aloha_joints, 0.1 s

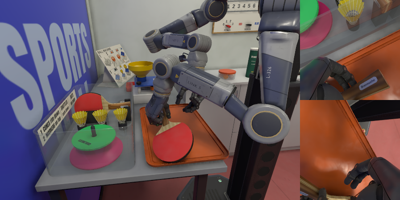R joints 9 63 -106 118 46 -79 -82, 279 54 138, 67 37 -64, -67 -6 -74, 34, tips 15 22 124, 24 71 125, 6 71 125, -10 41 66, -21 39 60. L joints 47 22 -80 105 27 -94 50, 353 49 83, -49 -27 -83, -86 -1 51, 23, tips 14 -27 124, 24 -64 125, 6 -65 125, -10 -43 56, -22 -42 51. Torso joints 689. Base. Camera 450 653 435, -7 -91 -40, -100 9 -3
[0.815, 0.389, -1.397, 1.838, 0.479, -1.646, 0.877, 0.24, 0.014, -0.027, 0.124, 0.024, -0.064, 0.125, 0.006, -0.065, 0.125, -0.010, -0.043, 0.056, -0.022, -0.042, 0.051, 0.150, 1.104, -1.851, 2.064, 0.799, -1.381, -1.440, 0.35, 0.015, 0.022, 0.124, 0.024, 0.071, 0.125, 0.006, 0.071, 0.125, -0.010, 0.041, 0.066, -0.021, 0.039, 0.060, 0.689, 0.000, 0.000, 0.000]

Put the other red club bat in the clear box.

[0.815, 0.389, -1.397, 1.839, 0.480, -1.649, 0.880, 0.08, 0.020, -0.056, 0.114, 0.022, -0.050, 0.121, 0.005, -0.051, 0.119, -0.010, -0.042, 0.056, -0.021, -0.042, 0.051, -0.182, 1.096, -1.848, 1.929, 0.715, -1.498, -1.401, 0.35, 0.015, 0.022, 0.124, 0.024, 0.071, 0.125, 0.006, 0.072, 0.125, -0.010, 0.040, 0.066, -0.021, 0.040, 0.059, 0.689, 0.000, 0.000, 0.000]
